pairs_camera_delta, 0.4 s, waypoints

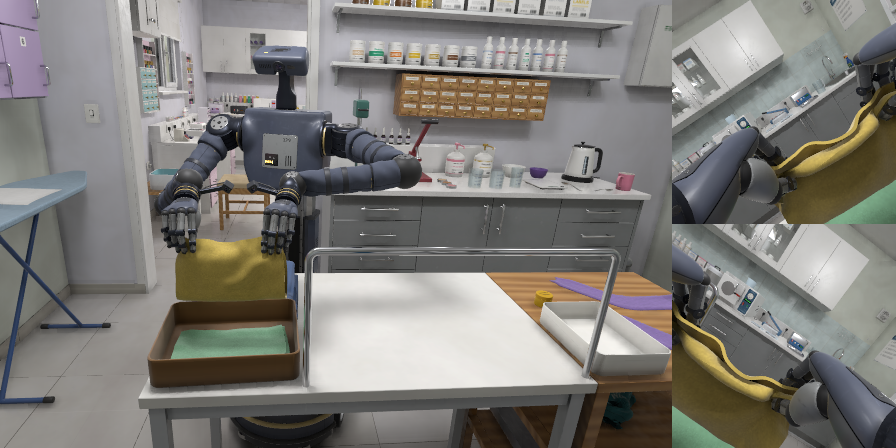R -332 54 963, 13 97 -22, 14 -24 -96, 3, tips 16 36 125, 22 55 127, 3 53 125, -12 44 120, -28 49 109. L -159 56 978, -15 96 -24, 1 24 97, 5, tips 15 -32 126, 21 -52 126, 4 -52 126, -12 -45 121, -28 -49 109. Base. Camera 614, 4 -95 -31

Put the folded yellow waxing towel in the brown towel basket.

R: position x=+10 y=+73 z=-88 rotation rx=+2.9 ry=-3.5 rz=-1.2 grip=-3 thumb thumb_x=+2 thumb_y=+34 thumb_z=-16 index index_x=-3 index_y=-21 index_z=-9 middle middle_x=+2 middle_y=-9 middle_z=-4 ring ring_x=+0 ring_y=+0 ring_z=+0 little little_x=+0 little_y=+1 little_z=+0 | L: position x=+10 y=+72 z=-82 rotation rx=+3.1 ry=-3.5 rz=-1.2 grip=-5 thumb thumb_x=+4 thumb_y=-38 thumb_z=-17 index index_x=-1 index_y=+21 index_z=-9 middle middle_x=+1 middle_y=+10 middle_z=-5 ring ring_x=+0 ring_y=+2 ring_z=-1 little little_x=+0 little_y=-1 little_z=+0 | base forward=+0 left=+0 turn_left=+0.0
